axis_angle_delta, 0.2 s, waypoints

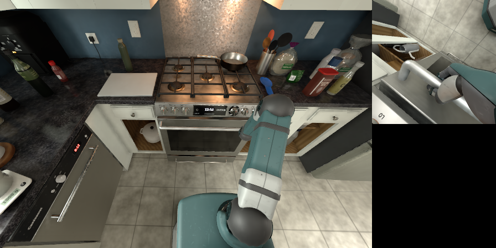R 648 -251 762, 95 -27 -15, -17 -8 -98, 0, tips 19 50 118, 24 56 126, 6 58 120. Base. Head 0 50. Camera 19 172 1539, 64 0 -77, 0 -100 0

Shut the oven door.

position: 0.2 -0.1 0.3; rotation: -0.79 0.19 0.59 0.3; gripper: 0.1; thumb: 0.0 -0.1 0.0; index: 0.0 0.3 0.0; middle: 0.0 0.1 0.0
base: 0.0 0.0 0.0
